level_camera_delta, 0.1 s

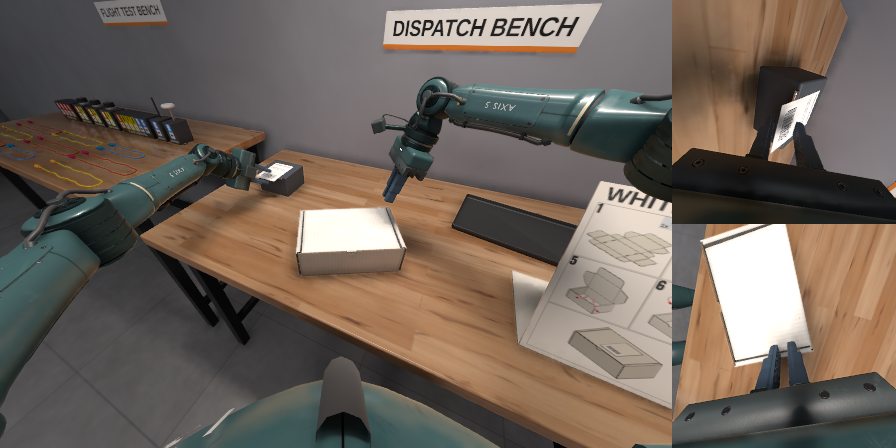R 125 287 447, -29 96 -3, -6 2 100, 12. L -232 355 666, 47 57 67, 25 -82 52, 27. Base. Head 1 40. Camera 1215, 0 64 76, 100 0 0

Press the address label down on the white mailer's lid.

R500500500 L500492499500500500473 B500500500 E500500
